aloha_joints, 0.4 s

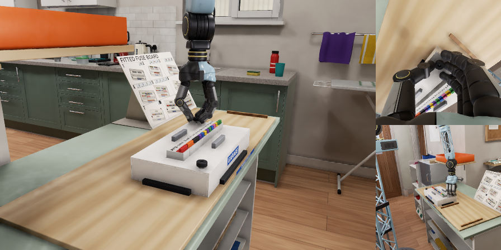R joints 39 73 -5 100 36 9 97, 489 -400 97, 0 1 -100, -99 -12 0, 19, tips 0 -19 175, 30 14 176, 0 23 179, -30 14 176. Torso joints 960. Camera 584 564 352, -7 -96 -29, -100 7 2
[0.682, 1.275, -0.084, 1.749, 0.624, 0.151, 1.692, 0.12, 0.000, -0.019, 0.175, 0.030, 0.014, 0.176, 0.000, 0.023, 0.179, -0.030, 0.014, 0.176, 0.960]

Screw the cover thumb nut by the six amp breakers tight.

[0.595, 1.286, -0.187, 1.752, 1.045, 0.220, 2.275, 0.02, 0.000, -0.012, 0.172, 0.030, 0.013, 0.176, 0.000, 0.012, 0.175, -0.030, 0.014, 0.176, 0.961]
